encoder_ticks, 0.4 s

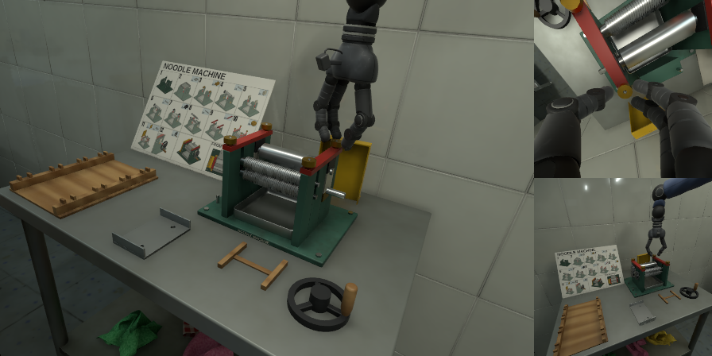R joints 83 67 -100 88 -74 -2 81, 715 -630 1003, 0 1 -100, 88 48 0, 29, tips 0 -27 177, 15 25 178, -15 25 178. Torso joints 920. Camera 60 -482 1193, 91 -1 -42, 3 -100 8
2992,2813,914,3044,1210,2027,2973,29,0,-27,177,15,25,178,-15,25,178,920

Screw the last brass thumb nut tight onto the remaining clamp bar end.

3041,2810,853,3049,1225,2042,2482,30,0,-27,177,15,25,178,-15,25,178,914
